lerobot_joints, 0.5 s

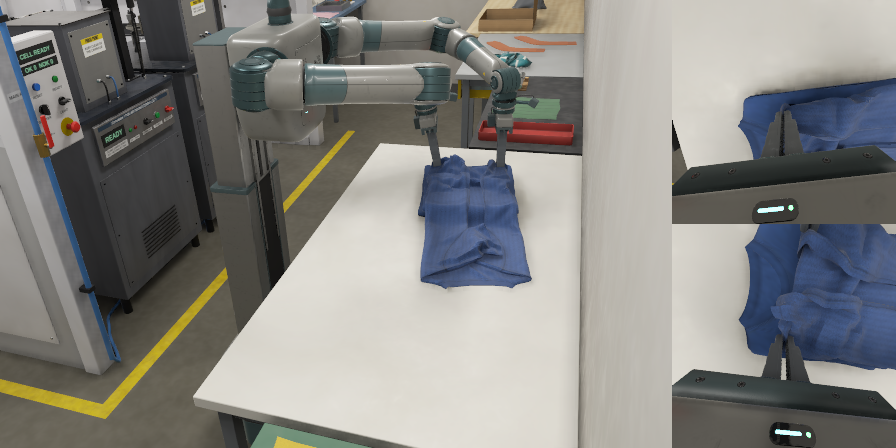R joints 86 -20 -107 89 -105 77 104, 430 260 897, 18 2 -98, 15 -99 1, 8. L joints 82 44 -98 96 -98 78 -118, 625 278 898, 0 0 -100, 16 -99 0, 3. Torso joints 771. Base. Camera 739 -1524 1687, -31 82 -49, 95 31 -7
{"right_j1.pos": 85.6, "right_j2.pos": -20.2, "right_j3.pos": -107.1, "right_j4.pos": 88.9, "right_j5.pos": -104.8, "right_j6.pos": 77.2, "right_j7.pos": 104.0, "right_grip.pos": 6, "left_j1.pos": 82.1, "left_j2.pos": 44.4, "left_j3.pos": -97.6, "left_j4.pos": 95.9, "left_j5.pos": -97.5, "left_j6.pos": 77.5, "left_j7.pos": -118.0, "left_grip.pos": 3, "t1.pos": 770.9, "forward.pos": 0.0, "left.pos": 0.0, "turn_left.pos": 0.0}

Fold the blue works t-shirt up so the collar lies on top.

{"right_j1.pos": 83.5, "right_j2.pos": -23.5, "right_j3.pos": -106.4, "right_j4.pos": 84.0, "right_j5.pos": -105.7, "right_j6.pos": 78.1, "right_j7.pos": 102.5, "right_grip.pos": 5, "left_j1.pos": 81.5, "left_j2.pos": 47.2, "left_j3.pos": -97.7, "left_j4.pos": 96.1, "left_j5.pos": -97.8, "left_j6.pos": 76.9, "left_j7.pos": -120.5, "left_grip.pos": 5, "t1.pos": 772.9, "forward.pos": 0.0, "left.pos": -0.2, "turn_left.pos": 0.0}
